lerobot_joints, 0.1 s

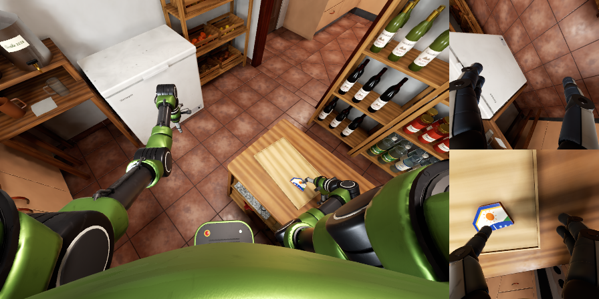R joints 61 -4 86 40 -84 86, 307 -492 69, -2 1 -100, -88 -47 1, 109, tips 0 -64 145, 12 63 147, -12 62 147. L joints 0 37 56 0 -104 0, 726 220 224, 48 0 -88, -88 0 -48, 126, tips 0 75 145, 12 -74 147, -12 -74 147. Torso joints 791. Base. Camera 98 -4 997, 47 -2 -88, -5 -100 0
{"right_j1.pos": 61.5, "right_j2.pos": -3.8, "right_j3.pos": 86.3, "right_j4.pos": 39.7, "right_j5.pos": -84.4, "right_j6.pos": 86.0, "right_grip.pos": 87, "right_thumb_x.pos": 0.0, "right_thumb_y.pos": -63.7, "right_thumb_z.pos": 145.3, "right_index_x.pos": 11.5, "right_index_y.pos": 62.5, "right_index_z.pos": 146.9, "right_middle_x.pos": -11.5, "right_middle_y.pos": 62.4, "right_middle_z.pos": 147.1, "left_j1.pos": -0.1, "left_j2.pos": 36.9, "left_j3.pos": 56.1, "left_j4.pos": 0.0, "left_j5.pos": -104.3, "left_j6.pos": 0.0, "left_grip.pos": 100, "left_thumb_x.pos": 0.0, "left_thumb_y.pos": 75.2, "left_thumb_z.pos": 145.4, "left_index_x.pos": 11.5, "left_index_y.pos": -74.1, "left_index_z.pos": 146.5, "left_middle_x.pos": -11.5, "left_middle_y.pos": -74.1, "left_middle_z.pos": 146.5, "t1.pos": 790.6, "forward.pos": 0.0, "left.pos": 0.0, "turn_left.pos": 0.0}

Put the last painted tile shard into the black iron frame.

{"right_j1.pos": 51.7, "right_j2.pos": 1.0, "right_j3.pos": 78.5, "right_j4.pos": 39.7, "right_j5.pos": -87.3, "right_j6.pos": 76.8, "right_grip.pos": 87, "right_thumb_x.pos": 0.0, "right_thumb_y.pos": -64.0, "right_thumb_z.pos": 145.3, "right_index_x.pos": 11.5, "right_index_y.pos": 62.9, "right_index_z.pos": 146.8, "right_middle_x.pos": -11.5, "right_middle_y.pos": 62.8, "right_middle_z.pos": 147.0, "left_j1.pos": -0.1, "left_j2.pos": 36.9, "left_j3.pos": 56.1, "left_j4.pos": 0.0, "left_j5.pos": -104.4, "left_j6.pos": 0.0, "left_grip.pos": 100, "left_thumb_x.pos": 0.0, "left_thumb_y.pos": 75.2, "left_thumb_z.pos": 145.4, "left_index_x.pos": 11.5, "left_index_y.pos": -74.1, "left_index_z.pos": 146.5, "left_middle_x.pos": -11.5, "left_middle_y.pos": -74.1, "left_middle_z.pos": 146.5, "t1.pos": 790.6, "forward.pos": -0.1, "left.pos": 0.0, "turn_left.pos": 0.0}
